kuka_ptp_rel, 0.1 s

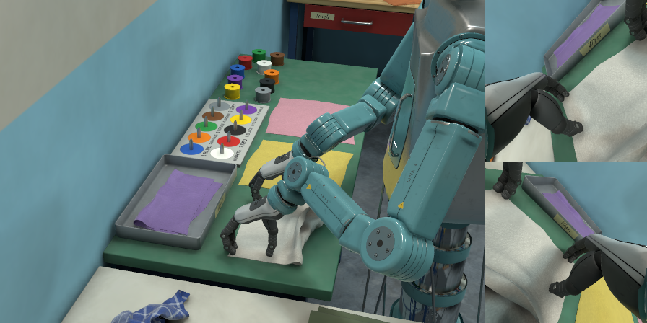R joints 23 12 -63 102 -13 -87 67, 385 -29 15, 0 -4 -100, 100 -8 0, 61, tips 16 9 125, 21 85 126, 4 85 125. L joints 20 34 -53 112 0 -74 58, 409 161 15, 0 4 -100, -100 1 0, 61, tips 15 -8 124, 21 -85 125, 4 -85 125. Torso joints 390. Base. Camera 229 1361 917, 15 -86 -49, -98 -18 2

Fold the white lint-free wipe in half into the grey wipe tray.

R: GRIP(61.1)
L: GRIP(60.1)
